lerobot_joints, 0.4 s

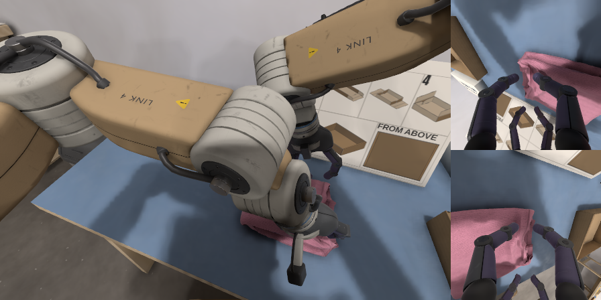R joints 129 -9 -137 86 -74 41 -86, 406 -220 871, -8 -46 -89, -31 -84 46, 24, tips 0 -20 146, 0 20 147. L joints 106 -16 -90 101 -60 -12 101, 268 -176 871, 13 -54 -83, 31 82 -48, 24, tips 0 20 146, 0 -20 147. Torso joints 374. Base. Head 0 45. Camera 117 -1 1245, 70 0 -71, 0 -100 0
{"right_j1.pos": 128.8, "right_j2.pos": -9.4, "right_j3.pos": -137.3, "right_j4.pos": 85.5, "right_j5.pos": -73.9, "right_j6.pos": 40.8, "right_j7.pos": -86.1, "right_grip.pos": 19, "right_thumb_x.pos": 0.0, "right_thumb_y.pos": -20.5, "right_thumb_z.pos": 146.1, "right_index_x.pos": 0.0, "right_index_y.pos": 20.0, "right_index_z.pos": 146.9, "left_j1.pos": 106.0, "left_j2.pos": -16.0, "left_j3.pos": -89.7, "left_j4.pos": 101.1, "left_j5.pos": -59.6, "left_j6.pos": -11.9, "left_j7.pos": 101.4, "left_grip.pos": 19, "left_thumb_x.pos": 0.0, "left_thumb_y.pos": 20.4, "left_thumb_z.pos": 146.1, "left_index_x.pos": 0.0, "left_index_y.pos": -19.7, "left_index_z.pos": 146.8, "t1.pos": 374.0, "forward.pos": 0.0, "left.pos": 0.0, "turn_left.pos": 0.0, "pan.pos": 0.1, "tilt.pos": 45.0}

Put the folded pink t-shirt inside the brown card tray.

{"right_j1.pos": 130.8, "right_j2.pos": -8.7, "right_j3.pos": -133.4, "right_j4.pos": 81.9, "right_j5.pos": -72.1, "right_j6.pos": 42.3, "right_j7.pos": -85.6, "right_grip.pos": 25, "right_thumb_x.pos": 0.0, "right_thumb_y.pos": -24.6, "right_thumb_z.pos": 146.1, "right_index_x.pos": 0.0, "right_index_y.pos": 24.0, "right_index_z.pos": 146.9, "left_j1.pos": 111.4, "left_j2.pos": -14.6, "left_j3.pos": -86.4, "left_j4.pos": 102.2, "left_j5.pos": -68.6, "left_j6.pos": -5.3, "left_j7.pos": 102.2, "left_grip.pos": 25, "left_thumb_x.pos": 0.0, "left_thumb_y.pos": 25.0, "left_thumb_z.pos": 146.1, "left_index_x.pos": 0.0, "left_index_y.pos": -24.0, "left_index_z.pos": 146.9, "t1.pos": 373.8, "forward.pos": -0.1, "left.pos": -0.2, "turn_left.pos": 0.0, "pan.pos": 0.1, "tilt.pos": 45.0}
